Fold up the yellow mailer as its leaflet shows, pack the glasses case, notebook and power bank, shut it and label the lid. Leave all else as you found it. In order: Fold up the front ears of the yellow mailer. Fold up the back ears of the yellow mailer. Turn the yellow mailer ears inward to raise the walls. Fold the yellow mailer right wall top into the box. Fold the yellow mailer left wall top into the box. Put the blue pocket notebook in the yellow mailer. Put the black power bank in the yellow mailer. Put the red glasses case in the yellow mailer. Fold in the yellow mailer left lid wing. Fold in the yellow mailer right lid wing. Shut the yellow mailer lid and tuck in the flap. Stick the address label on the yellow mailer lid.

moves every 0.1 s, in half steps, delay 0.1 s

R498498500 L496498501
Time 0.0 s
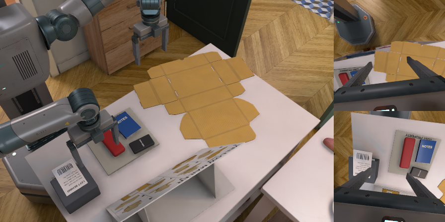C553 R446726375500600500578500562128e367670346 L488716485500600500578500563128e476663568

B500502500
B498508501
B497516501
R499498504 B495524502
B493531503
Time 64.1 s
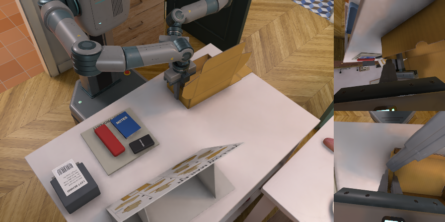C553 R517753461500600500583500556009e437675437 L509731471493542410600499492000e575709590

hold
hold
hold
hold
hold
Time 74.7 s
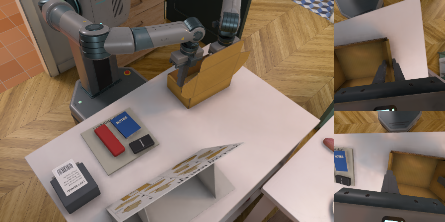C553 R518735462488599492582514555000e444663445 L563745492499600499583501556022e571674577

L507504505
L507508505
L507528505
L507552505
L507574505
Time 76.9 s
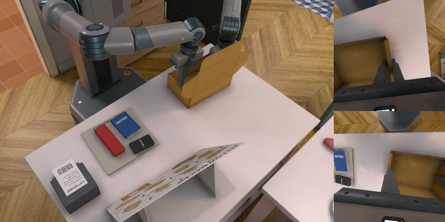C553 R518735462488599492582514556000e444663445 L564750493499600499583501556018e572677578

L500496502502502498493
L500496502502502500493
L498496500502502500495
L498498500500502500495
L498498500500502500495
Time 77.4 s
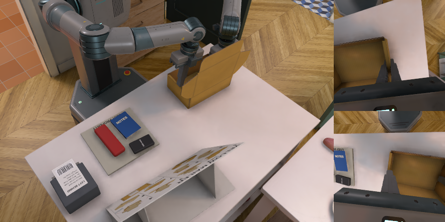C553 R518735462488599492582515556000e444663445 L565749493500600500583500556009e572676578

hold
hold
L496514499
L496532499
L496548499
L496556499
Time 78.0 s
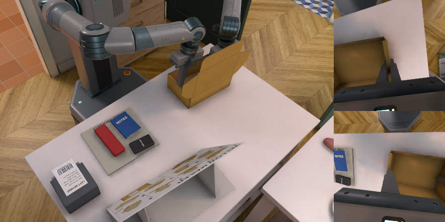C553 R518735462488599492582514556000e444663445 L565750493500600500583500556009e572677578

L498560498
hold
L496550501
hold
hold
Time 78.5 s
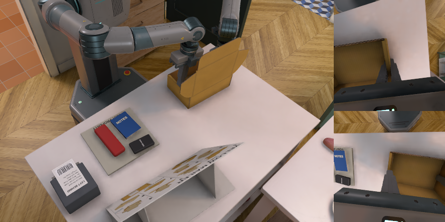C553 R518735462489599492582514556000e444663445 L565753493502600499582499557009e572678578

L496538501503502503500
L496534501
L496518501e499504496
L496500501503502503521e498492498
L496486501
L496468501
L496432499
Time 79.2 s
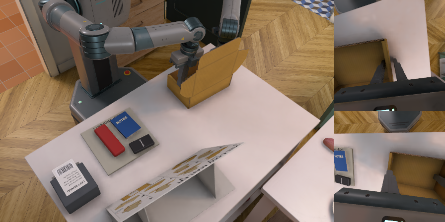C553 R518735462488599492582514556000e444663445 L565753493500600500583500556030e572678578

L498404498
L498390498502500498500
L498392498505500495500
L496418499508500490500e480448476
L498450498511500485470e479458472
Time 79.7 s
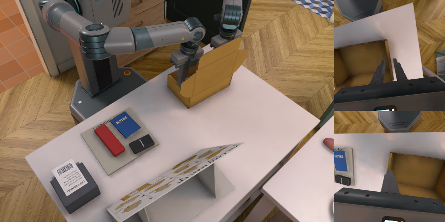C553 R518735462488599492582514556000e444663445 L564733493502600501583497556030e570668577

L498478498511500483500
L497496497511500485500
L497512497508500490500
L498526498
L498538498
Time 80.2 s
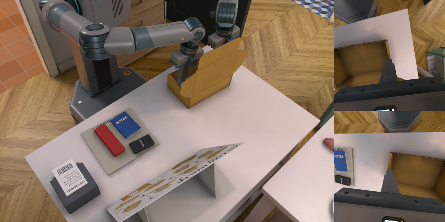C553 R518735462488599492582514556000e444663445 L564732493511599507582487555000e567664572

L498540500
L500536498
L500536500
L500538500
hold
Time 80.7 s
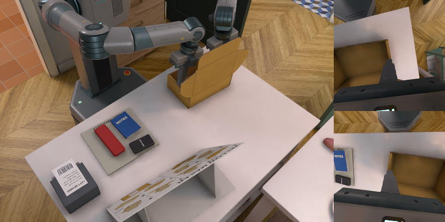C553 R518735462489599492582514556000e444663445 L564734493512599507582486555000e567666572

hold
hold
R500498498 L500506500
R492474494 L500476500e496484501
R460462476500498500500 L500452502e493470504
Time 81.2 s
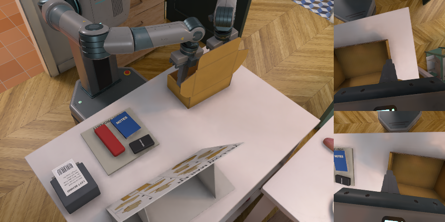C553 R518734462488599492582514556000e444663445 L564734493512599508582486555000e567665571

R419454457499498496500 L498432502
R382454442498496492500e377472437 L500418508
R368462433500494492540e358480434 L505422513500500498500
R370478423500492492540e353494437 L518432516
R375494418500492492540e351510441 L529440520500502500500
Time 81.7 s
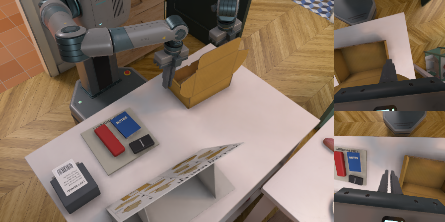C553 R501727453492599491581512558024e428658437 L565722494511599508582486555000e566659573

R379508410500492492540e351522448 L534442523498514502500
R382518406500492492540e355532455 L534442525497532503500
R384524403498492492500e356540463 L534444525493550506500
R386528403498492492500e360542472 L534442523492564508540
R388528402498492490500e360544480 L536444523490570508540
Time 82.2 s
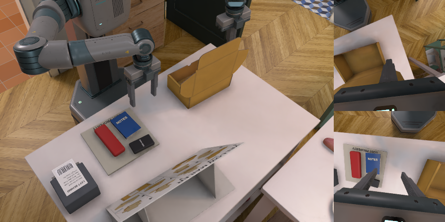C553 R479729435499600491578507562089e398662427 L572711498510599504591489541000e567655579

R393528407498492492500e368540489 L534444523490574508539
R421520432499494494500 L534444523490576508500
R454512461 L533444521492576508500
L536448514492576508500
L539452501492576508500
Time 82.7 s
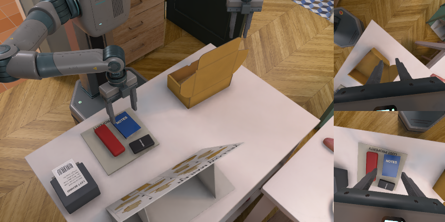C553 R462733420504599490575503565089e375668425 L579699502502600493599497488044e569655588

R498500500500500500500 L539462483490576508500
L535470463490576508500
L532480450490576508500e479506425
L528488442490576508500e473506406
L528494440490576508500e463504389
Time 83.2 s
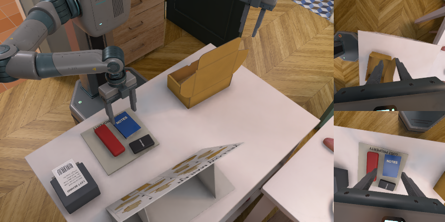C553 R462734420504599490576503565089e374669425 L586694496492599489584501445044e568656582

L526494441490572508500e448502380
L517496459493554506500
L509498477494532501500
hold
hold
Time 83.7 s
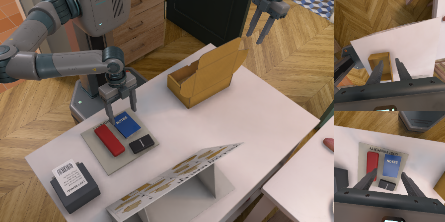C553 R462734420504599490575503566089e374669425 L590693487482598489557501418044e561656564

L498498502
hold
hold
hold
R498498502
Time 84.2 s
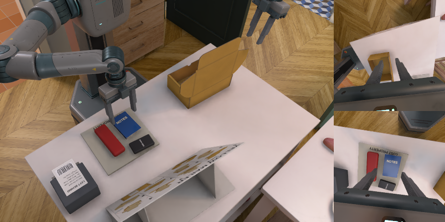C553 R462734420504599490576503565089e374669425 L590693487483598488556500417044e561656564

R497498503 L497500505
hold
hold
hold
R500502500500474502500
R502506498501450504500
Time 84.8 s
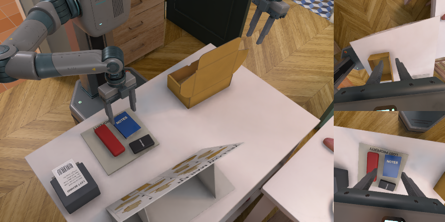C553 R462734420504599490575503565089e374669425 L590693487483598488556500417044e561657564

R503510497501430506500
R503512497501422506500
R503512497503418505500
R502512498503416505500e505514497
R501512496503416505500e510508498
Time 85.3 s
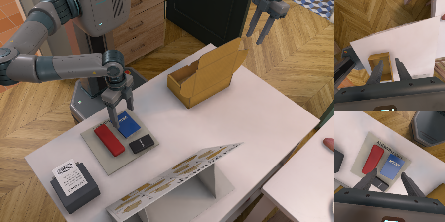C553 R463736419504600493543504590089e374671424 L590693487483598488556500417044e561657564

R501512496501416504500
R503512495501416504500
R503512495501416504500
R501514496501416506500
R501512496501416506500
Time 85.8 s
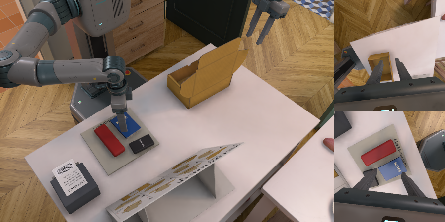C553 R463738418504600497487503599089e375673424 L590693487483598488556500417044e561657564

R501512496501418506500e522510497
R501516496501422506500e520510498
R500538498501442504500e516518496
R500560500e511528495
R500564502
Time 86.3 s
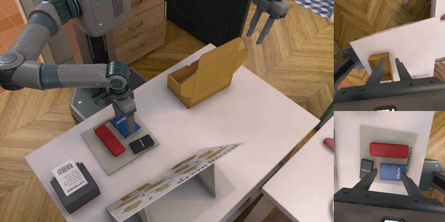C553 R463742417500600500439500579089e378676423 L590693487483598488556500417044e561657564

R498550502
R500528502
R498516502500500500480 L499498504
hold
hold
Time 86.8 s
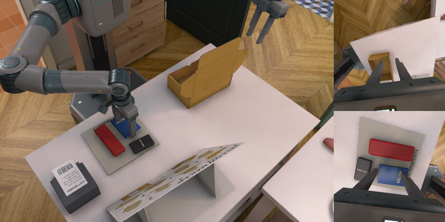C553 R463749417500600500434500575077e378679422 L590693487483598488556500417044e561657564

hold
R496508501
R496470501
R499426504
R509384514
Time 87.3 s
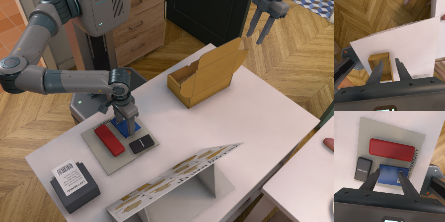C553 R463749417500600500434500575069e378679423 L590693487483598488556500417044e561657564

R526366533e533438509
R550390558e558442510
R572424582500502500500e580450511
R590456599500504500500e599462513
R598476607e612470516
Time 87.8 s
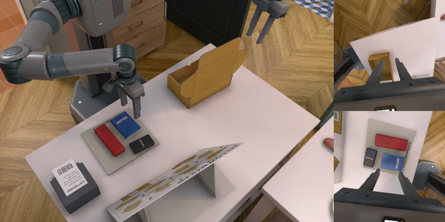C553 R471728425500600500434500575069e384669424 L590693487483598488556500417044e561656564

R601484611500506500500e615476519
R603490610e620480524
R606494607500506500500e624484530
R609498602500506500500e629488536
R616500595500506500500e629492543
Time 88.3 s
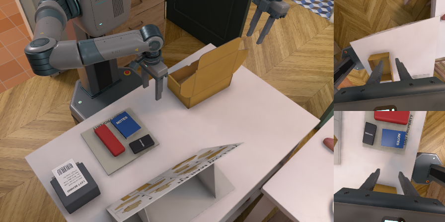C553 R491726446500600500437500578069e406663428 L590693487483598488556500417044e561656564

R619504592502506500500e632498550
R622504587502506498500e632502556
R624506585500506498500e631504565
R625506582500506498500e629506571
R625506582e629508580
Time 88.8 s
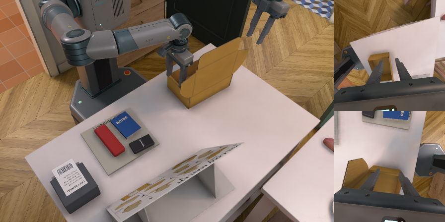C553 R515727462499600500440500580069e431662437 L590693487483598488556500417044e561657564

R625508582500504498500e626514586
R623508583500506498500e624516595
R623508583e620518604
R616506578e612520608
R585504559
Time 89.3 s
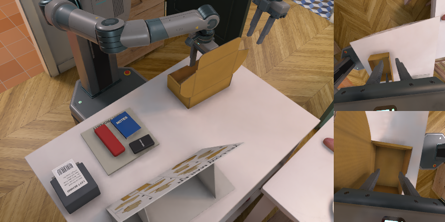C553 R540729478499600500443499582069e456663454 L590693487483598488556500417044e561656564

hold
R517500513
R502498502
hold
hold
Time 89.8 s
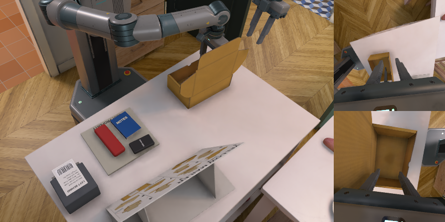C553 R549729484500600500444500583069e466665464 L590693487483598488556500417044e561656564

R460496476500502500500
R421492450500508500500
R385490427500524500500e400484402
R371488418500542500500e385480401
R367488419500556500500e381478408
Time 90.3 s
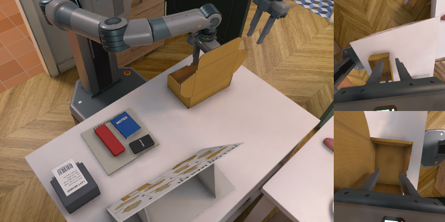C553 R535728475500600500452501588069e453663452 L590693487483598488556500417044e561656564

R367490421500564500520e378484415
R367490419502566502500e376488421
R367490419502568502500e374486430
R367490417502568502500e371488439
R367492417500566502500
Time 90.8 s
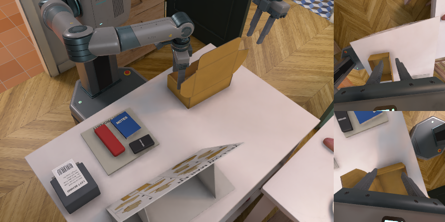C553 R513727461501600500489500599089e433660439 L590693487483598488556500417044e561656565

R370496416500566502500
R374502414500566502500
R377512409500566502500e375510465
R380518406500566500500e378514470
R384524403500566500500e382518475
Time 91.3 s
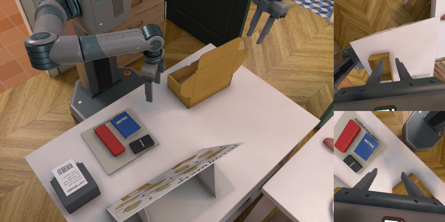C553 R488727444501600500533500594089e407659429 L590693487483598488556500417044e561657564

R384526403500566500500e385522481
R386528403500566502500
R391526408500564502500
R419518432500548502500
R452510462
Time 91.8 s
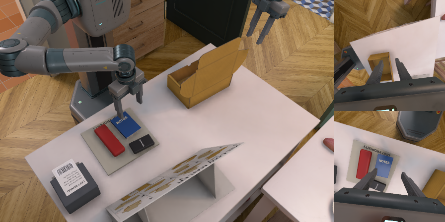C553 R467733425500600501570499571089e383663426 L590693487483598488556500417044e561657564

hold
hold
hold
hold
R498528498 L497498503
